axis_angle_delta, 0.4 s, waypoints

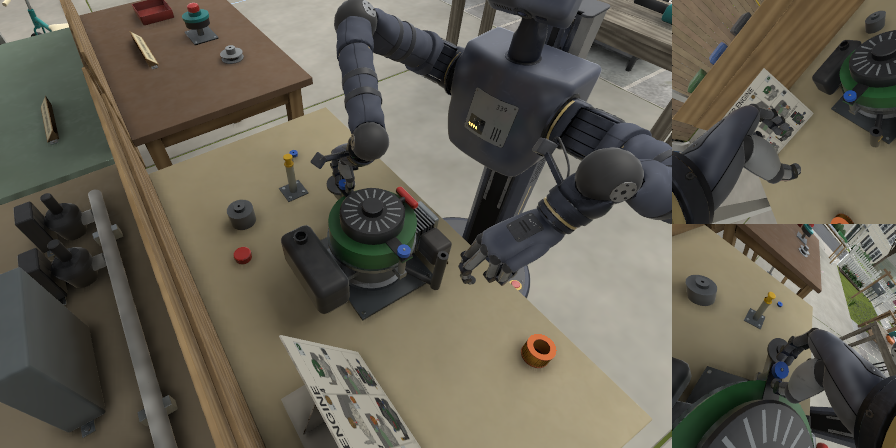R 500 -114 955, 0 0 -100, -28 -96 0, 29, tips 15 24 124, 24 69 125, 6 68 124, -10 42 56, -22 42 51. L 521 300 1072, 0 0 -100, -91 42 0, 58, tips 15 -10 125, 24 -83 126, 6 -83 125, -10 -40 66, -22 -39 60. Base. Camera 932 450 1639, -37 -53 -76, -78 62 -4

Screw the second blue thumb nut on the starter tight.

right position: 0.0 0.0 0.2; rotation: 0.02 -0.01 1.00 13.9; gripper: 3.3; thumb: 0.0 -0.1 0.0; index: 0.0 0.2 0.0; middle: 0.0 0.2 0.1; ring: 0.0 -0.2 0.5; little: 0.1 -0.3 0.7
left position: 0.0 0.0 0.0; thumb: 0.0 0.0 0.0; index: 0.0 0.0 0.0; middle: 0.0 -0.1 0.0; ring: 0.0 0.0 0.0; little: 0.0 0.0 0.0
